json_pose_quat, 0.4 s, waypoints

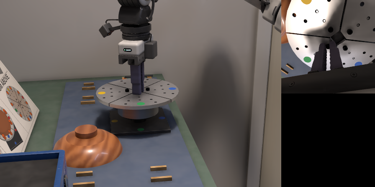R 656 20 111, -1 1 -100, -28 -96 -1, 8. Camera 589 959 446, 6 -94 -35, -100 -6 -3
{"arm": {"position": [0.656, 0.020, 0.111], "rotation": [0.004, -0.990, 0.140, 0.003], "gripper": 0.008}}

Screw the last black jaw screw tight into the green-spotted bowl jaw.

{"arm": {"position": [0.656, 0.018, 0.112], "rotation": [-0.001, -0.808, 0.590, 0.000], "gripper": 0.000}}
